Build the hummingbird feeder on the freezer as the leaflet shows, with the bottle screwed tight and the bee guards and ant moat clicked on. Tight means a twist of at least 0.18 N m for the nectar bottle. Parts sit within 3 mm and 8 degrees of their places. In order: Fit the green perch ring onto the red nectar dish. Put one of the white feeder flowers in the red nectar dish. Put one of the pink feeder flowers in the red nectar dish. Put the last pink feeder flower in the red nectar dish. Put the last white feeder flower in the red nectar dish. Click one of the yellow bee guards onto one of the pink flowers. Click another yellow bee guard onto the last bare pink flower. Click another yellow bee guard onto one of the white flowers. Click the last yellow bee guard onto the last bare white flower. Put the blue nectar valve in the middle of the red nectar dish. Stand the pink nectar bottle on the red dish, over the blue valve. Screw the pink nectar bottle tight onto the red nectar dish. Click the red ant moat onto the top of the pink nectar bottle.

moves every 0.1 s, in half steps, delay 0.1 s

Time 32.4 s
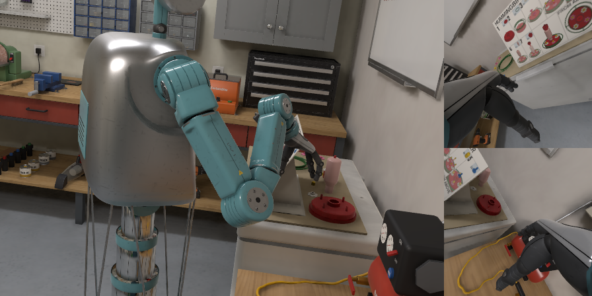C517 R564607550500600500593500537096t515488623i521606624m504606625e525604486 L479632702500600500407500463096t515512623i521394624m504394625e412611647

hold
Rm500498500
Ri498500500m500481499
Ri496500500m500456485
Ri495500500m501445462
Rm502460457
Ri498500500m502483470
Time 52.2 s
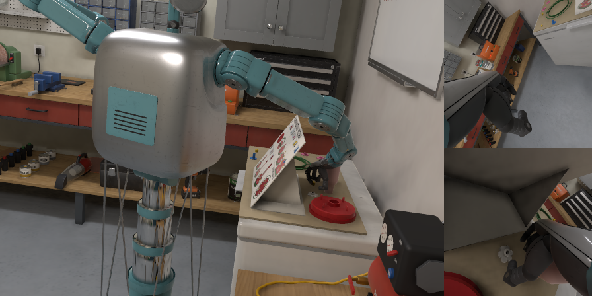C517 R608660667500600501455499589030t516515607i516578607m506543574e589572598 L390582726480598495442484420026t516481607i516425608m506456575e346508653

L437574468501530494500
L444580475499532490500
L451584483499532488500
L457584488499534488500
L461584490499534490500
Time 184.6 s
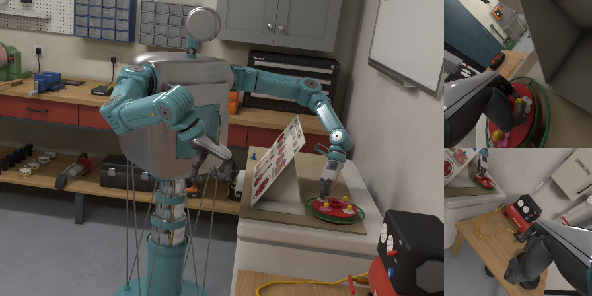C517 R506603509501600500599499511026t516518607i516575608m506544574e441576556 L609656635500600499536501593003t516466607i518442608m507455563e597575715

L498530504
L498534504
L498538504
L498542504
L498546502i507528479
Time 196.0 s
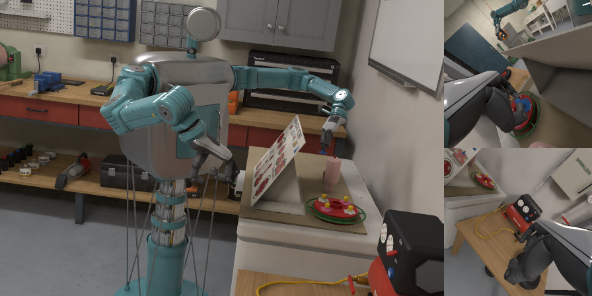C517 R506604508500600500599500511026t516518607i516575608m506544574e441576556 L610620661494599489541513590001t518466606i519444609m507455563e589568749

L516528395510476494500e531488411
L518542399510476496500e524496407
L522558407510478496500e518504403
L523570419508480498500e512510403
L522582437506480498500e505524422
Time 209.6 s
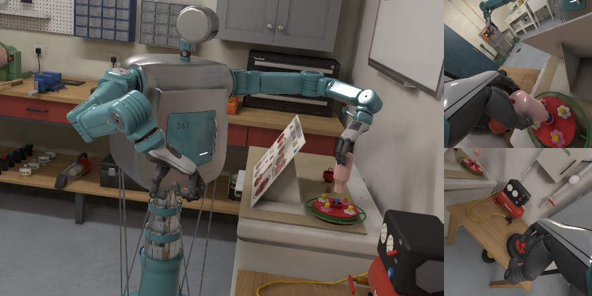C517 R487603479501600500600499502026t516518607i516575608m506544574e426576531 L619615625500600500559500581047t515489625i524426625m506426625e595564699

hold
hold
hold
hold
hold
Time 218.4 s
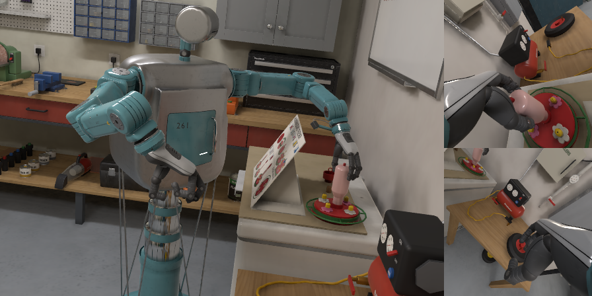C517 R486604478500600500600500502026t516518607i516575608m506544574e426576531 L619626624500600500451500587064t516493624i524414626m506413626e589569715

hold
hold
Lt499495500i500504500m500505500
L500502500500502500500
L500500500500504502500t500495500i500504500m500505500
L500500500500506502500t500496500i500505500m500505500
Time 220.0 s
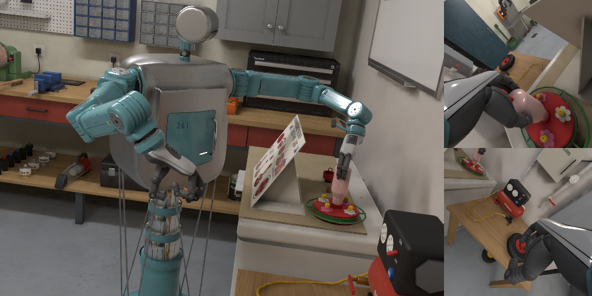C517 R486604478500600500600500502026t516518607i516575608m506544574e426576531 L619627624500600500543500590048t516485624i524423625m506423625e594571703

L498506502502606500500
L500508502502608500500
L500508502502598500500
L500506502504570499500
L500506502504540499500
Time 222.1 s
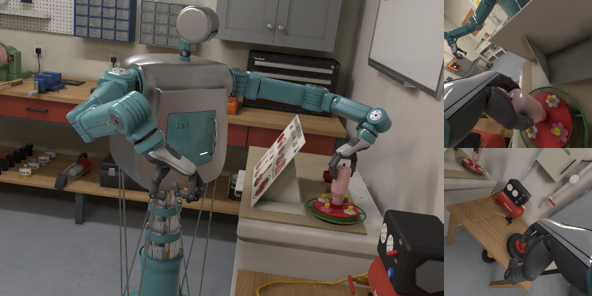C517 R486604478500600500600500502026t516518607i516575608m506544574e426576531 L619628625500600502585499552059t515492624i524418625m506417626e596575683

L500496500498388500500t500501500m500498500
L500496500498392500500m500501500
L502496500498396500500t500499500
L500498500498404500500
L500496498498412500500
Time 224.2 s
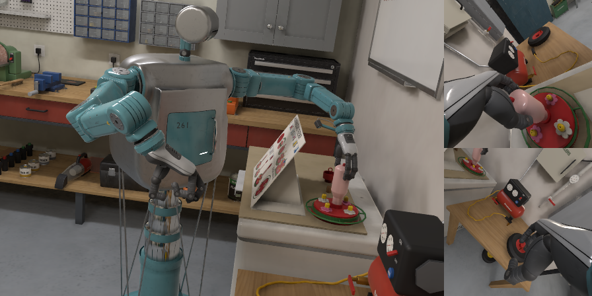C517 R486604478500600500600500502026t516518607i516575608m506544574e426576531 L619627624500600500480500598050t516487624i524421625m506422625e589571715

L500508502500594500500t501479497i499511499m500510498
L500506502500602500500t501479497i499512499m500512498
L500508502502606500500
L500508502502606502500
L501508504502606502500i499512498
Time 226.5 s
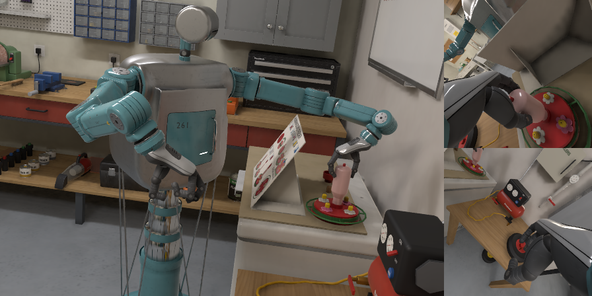C517 R486604478500600500600500502026t516518607i516575608m506544574e426576531 L619627625500600499600500509049t515486624i524422625m506422625e596576673

L502506502502488500500t501501500i500498500m500498500
L502502502500464500500t501502500i500498500m500498500
L500500502500436500500t501505500i500495500m500495500
L500498500500412500500t500506500i499492500m500493500
L500496500500396500500t500504500i499494500e493492612
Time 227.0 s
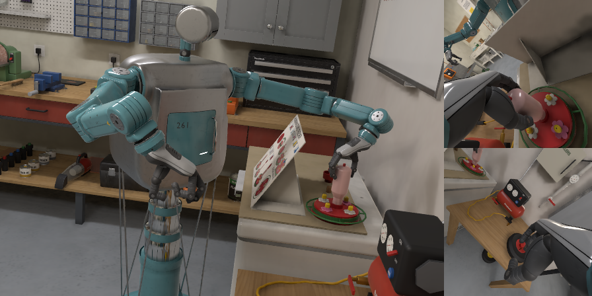C517 R486604478500600500600500502026t516518607i516575608m506544574e426576531 L619628625501600502590499543058t516490624i524417625m506417626e596577681

L500496500498390500500i500498500m500498500
L498496500498390500500
L500494498498394500500i500501500
L500496498498400500500
L498498498498408500500
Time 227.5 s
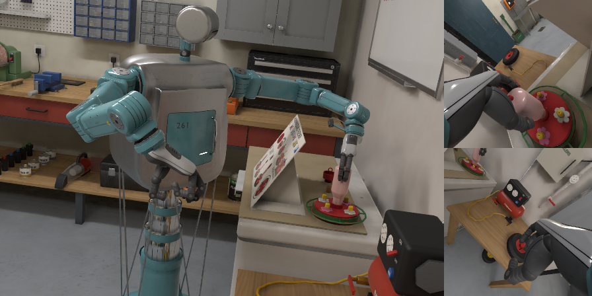C517 R486604478501600500600499502026t516518607i516575608m506544574e426576531 L619627625500600502514498599065t515493624i524414625m506413626e592574708

L498500498498412500500
L498498498498428500500
L500498498498452500500
L502500500498474500500
hold
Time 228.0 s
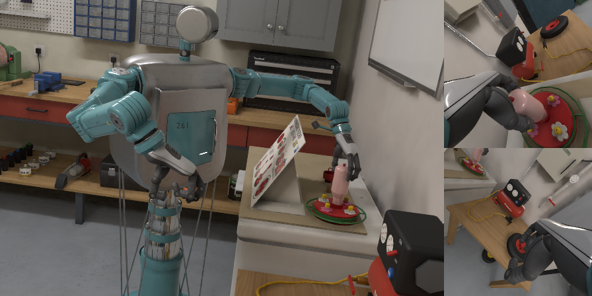C517 R486604478500600500600500502026t516518607i516575608m506544574e426576531 L619627625499600500454499589065t515493624i524414625m506413626e589572716

L500500500500496500500
hold
hold
hold
L500500500500502500500t500495500i500505500m500505500
L500500500500504500500
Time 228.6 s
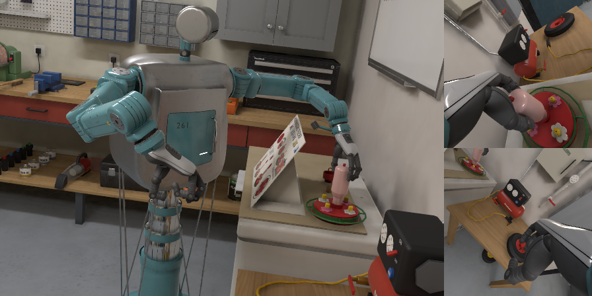C517 R486604478500600500600500502026t516518607i516575608m506544574e426576531 L619627625499600500451499587064t515493624i524414625m506413626e589572716

L500500500500504500500t500495500i500505500m500505500
L500500500500504498500t500495500i500505500m500505500
L500500500500508498500i500505500m500505500
L500500500500512500500t500496500i500501500m500506500
L500502500500530500500i500502500m500502499
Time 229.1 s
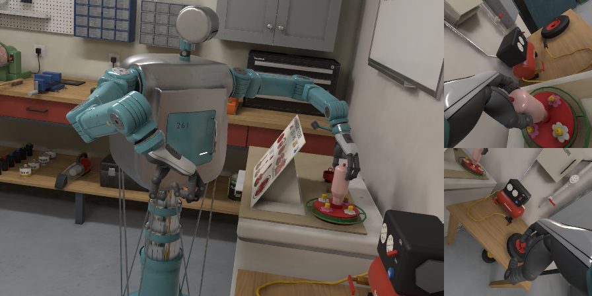C517 R486604478500600500600500502026t516518607i516575608m506544574e426576531 L619627625500600500456500590051t516487624i524421625m506421626e589572716

L500504500500556500500t500488499i499506500m500505499
L500508500502578500500t500480497i499510499m500508498
L502508500502592500500t500479496i499510498m500510497
L502508500500602500500t500478496i499512498m500512497
L500508500500606500500
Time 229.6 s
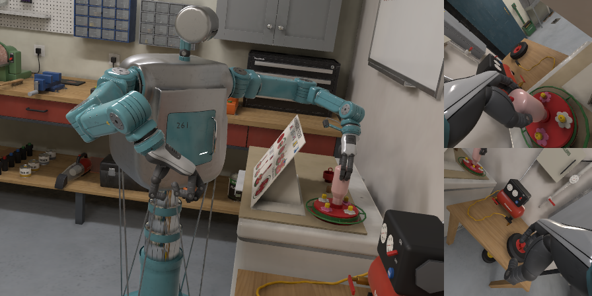C517 R486604478501600500600499502026t516518607i516575608m506544574e426576531 L619628625500600501517499598048t516485624i524422625m506422625e591574711

L500508498500606500500m500511498
L500508498502608500500
L500508498502608500500
L500508498502604500500
L500506498502590500500
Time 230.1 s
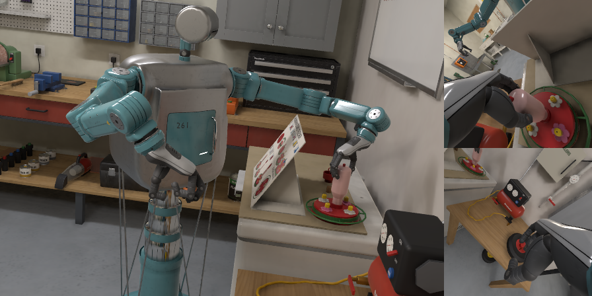C517 R486604478500600500600500502026t516518607i516575608m506544574e426576531 L619628624500600499591500541048t516485624i524422625m506423625e596579685

L500506498502554500500
hold
L500506502
hold
hold
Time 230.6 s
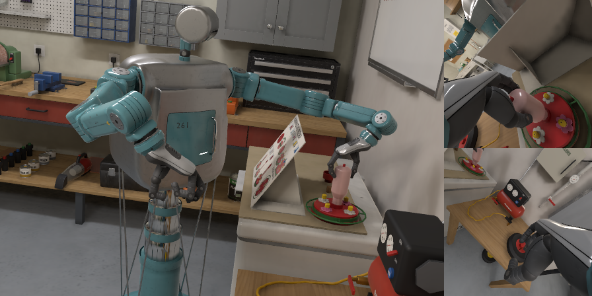C517 R486604478500600500600500502026t516518607i516575608m506544574e426576531 L619628624500600499600500509048t516485624i524422625m506423625e595578672

L500500500500500500500
hold
hold
hold
L500504500502498500500t499483497i499508499m500508498
L500506500504496499500t500494500i500503500m500503500
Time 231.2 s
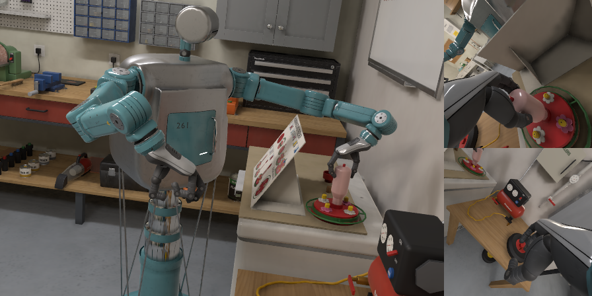C517 R486604478500600500600500502026t516518607i516575608m506544574e426576531 L619628624500600499600500509048t516485624i524422625m506422625e595578673

L500506500504494499500t500501500i500499500m500499500
L502506500504488499500
L502504500502462500500t501501500i500498500m500498500
L502500502500432500500t501502500i500498500m500498500
L501498504500410500500t501505500i500494500m500494500
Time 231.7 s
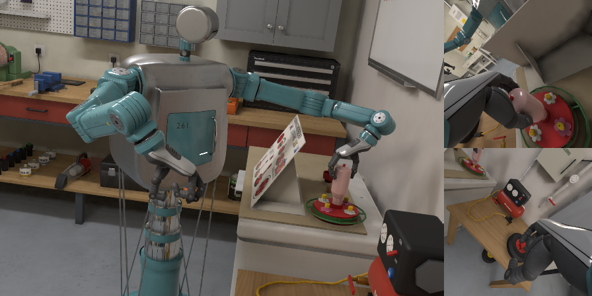C517 R486604478500600500600500502026t516518607i516575608m506544574e426576531 L619628624500600501596499529053t516488624i524420625m506420626e596579675

L500496502500396500500t500505500i500494500m500494500e493496614
L500496500498390500500t499504500
L500496500498388500500
L500496500498394500500
L500496500498400500500
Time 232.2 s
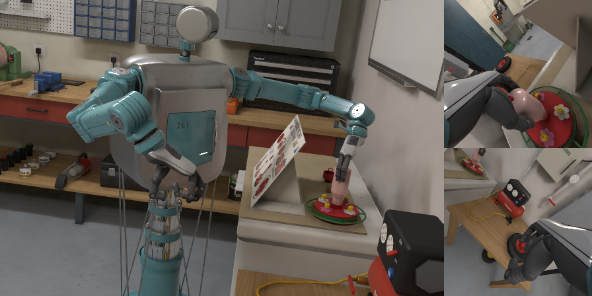C517 R486604478501600500600499502026t516518607i516575608m506544574e426576531 L619628624499600502531498595064t516493624i524414625m506414626e593578703

L500496500498408500500
L498498500498414500500
L498500498498430500500
L500498498498454500500
L502500500498476500500
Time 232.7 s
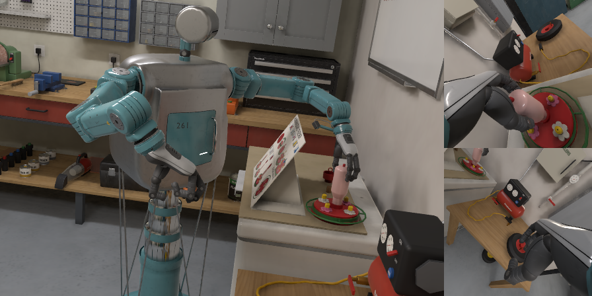C517 R486604478500600500600500502026t516518607i516575608m506544574e426576531 L619627624499600500458499591064t515493624i524414625m506414626e589573715

L502500500500490500500
hold
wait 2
Lt500495500i499505500m500505500
L500500500500502500500
L500500500500504500500t500495500i500505500m500505500
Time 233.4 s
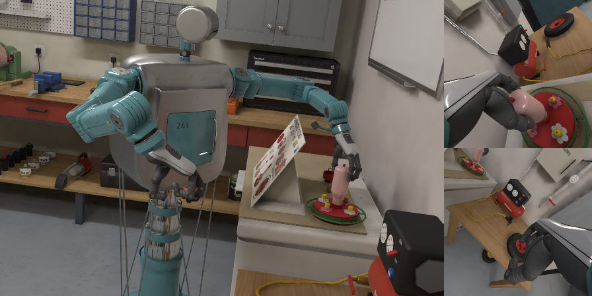C517 R486604478500600500600500502026t516518607i516575608m506544574e426576531 L619627624499600500451500587062t515492625i524415625m506415626e589573715

L500500500500506498500t500496500i500505500m500505500
L500500500500508498500t500496500i500505500m500505500
L500500500500512500500t499501500i500505500m500506500
L498502500500530500500t499497500i500501500m500502499
L498504502500556500500t500488499i500504500m500505499
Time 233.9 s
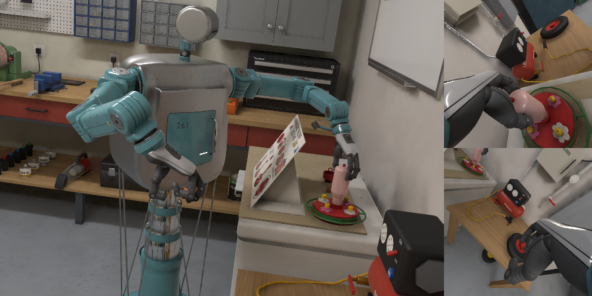C517 R486604478500600500600500502026t516518607i516575608m506544574e426576531 L619627624500600500457500590051t516488625i524422625m506422626e589573715

L500506502500578500500t501479497i499508499m500507498
L500508502500594500500t501478496i499510498m500509497
L500508500500604500500t501478496i499513498m500512497
L500508500500608500500t500479496
L500508500502608500500
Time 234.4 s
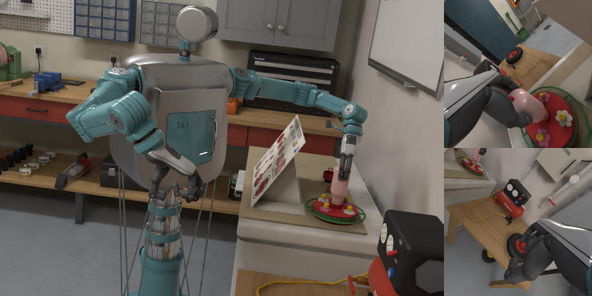C517 R486604478500600500600500502026t516518607i516575608m506544574e426576531 L619628624500600500528500596048t516485624i524422625m506423625e592577707

L500508502502606498500
L500508502502602500500
L501508504502592500500
L501508504502570500500
L501506504504536497500
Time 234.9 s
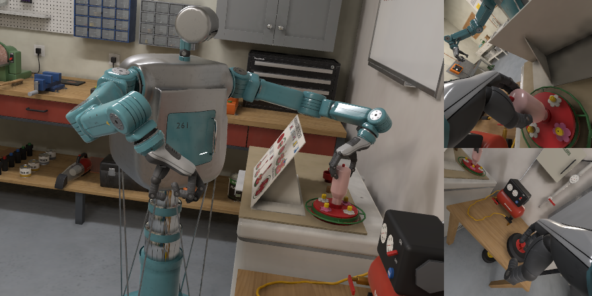C517 R486604478500600500600500502026t516518607i516575608m506544574e426576531 L618628624499600499594501535048t516486624i524423625m506423625e596581680

L503506504504512497500
hold
hold
L502500500500500500500
hold
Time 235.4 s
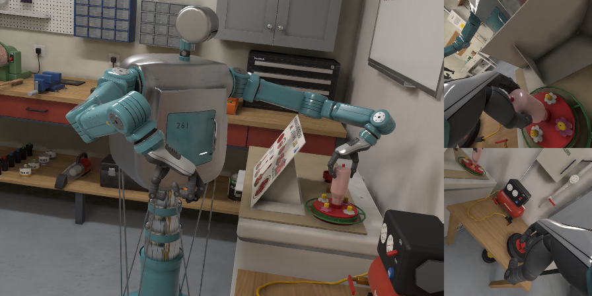C517 R486604478501600500600499502026t516518607i516575608m506544574e426576531 L618628624500600499598501519048t515486624i524423625m506423625e595581675

hold
hold
hold
L500504502502498500500t501489499i499506499m500506499
L501506504504496499500t501500500i500500501m500501500
L501506504504494499500t500501500i500499500m500499500
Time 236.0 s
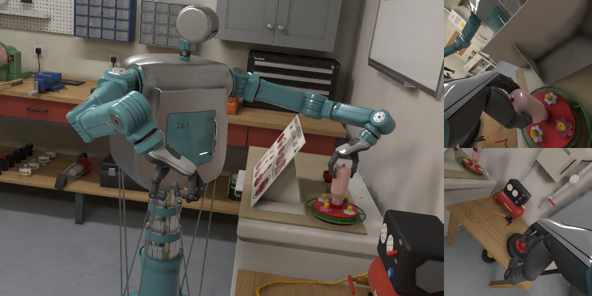C517 R486604478500600500600500502026t516518607i516575608m506544574e426576531 L618628624500600500598500520049t515486624i524423625m506423625e595581675

L502506502502488500500t500501500i500498500m500498500
L502504502502462500500t501501500i500498500m500498500
L502500500500432498500t501502500i500497500m500498500
L500498500500408498500t500506500i500493500m500493500
L500496500500394500500t500505500m500492500
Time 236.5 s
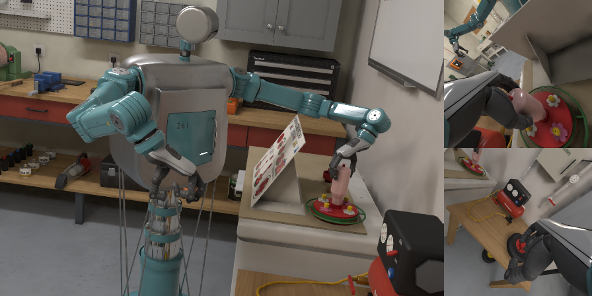C517 R486604478500600500600500502026t516518607i516575608m506544574e426576531 L619629624501600501585499553055t515489624i525419626m506419625e595582683

L500496500498390500500t500503500m500495500e481476616
L500496500498390500500i499499500m500499500
L498496500498396500500m500501500
L498496500496404501500
L500498498496422501500
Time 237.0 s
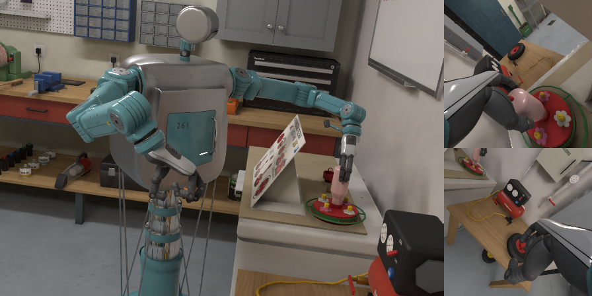C517 R486604478501600500600499502026t516518607i516575608m506544574e426576531 L619628625499600502503498600065t515493624i524413626m506413626e591577710

L500498498498440500500
L500500498498462500500
L500500500
hold
hold
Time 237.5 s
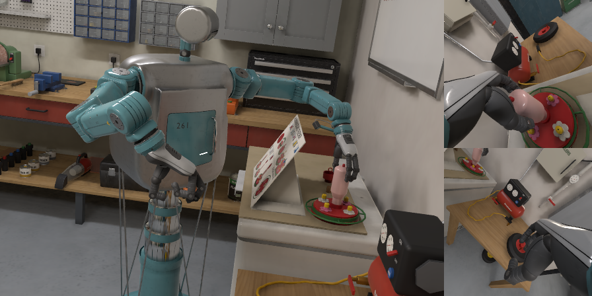C517 R486604478500600500600500502026t516518607i516575608m506544574e426576531 L619628624499600500465500594065t515493624i524413626m506413626e589574716

Lt500498500i500501500m500502500
Lt500494500i500504500m500505500
L500500500502504500500m500505500
Lt500495500i500504500m500505500
L500500498500506500500t500496500i500505500m500505500
L500500498500510500500t500496500m500505500
L500500500500516498500t500501500i500505500m500501500
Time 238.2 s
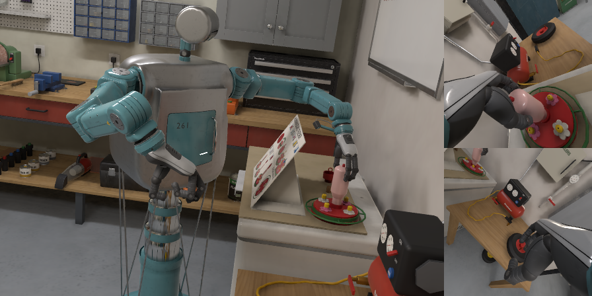C517 R486604478500600500600500502026t516518607i516575608m506544574e426576531 L618628624499600500468499595053t515487624i524419626m506420626e589574715

L500504500500536500500i500505500
L500506500500562500500t500494500i500502500m500504499
L500508500500580500500t500485498i500505499m500508498
L500508500500586500500t501477496i499509498m500511497
L500506500500562500500i499510498
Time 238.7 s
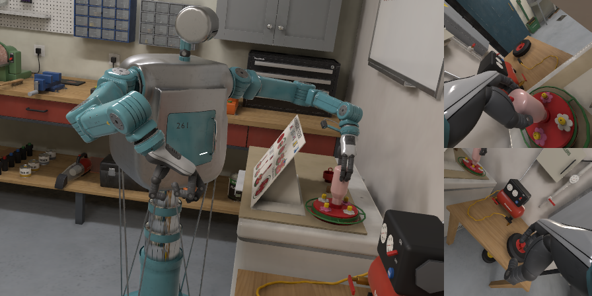C517 R486604478500600500600500502026t516518607i516575608m506544574e426576531 L619628624500600500510500599050t516487624i524422626m506422625e591577710

L500506500500528500500t500478496i499511498m500511497
Lm500511498
hold
Li499510499
Le500490502
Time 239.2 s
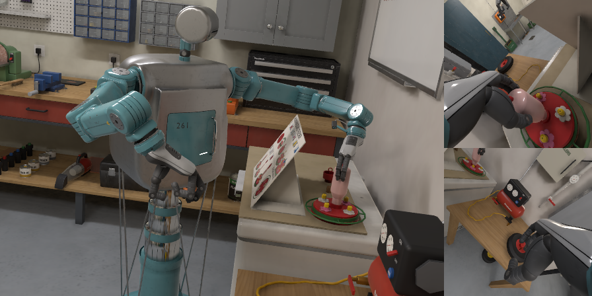C517 R486604478500600500600500502026t516518607i516575608m506544574e426576531 L618628624500600500538500593048t516486624i524422625m507422625e592580705

Le502480502
L500506500e502476502
Le502478502
Le504478497
Le502478500
